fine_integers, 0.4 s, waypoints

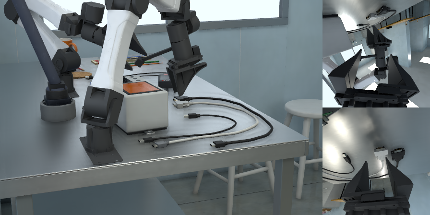R 352 -36 56, 24 -4 -97, 6 100 -3, 49. L 262 93 130, 64 -73 -24, 74 50 45, 75. Camera -165 -1508 451, 29 92 -28, 95 -30 -1
35193,-3624,5612,807,28998,-548,4899,26239,9313,12955,11255,14380,-2641,7500

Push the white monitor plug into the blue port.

35622,-2265,3466,971,30881,-10,4900,26237,9303,12954,11257,14379,-2644,7500
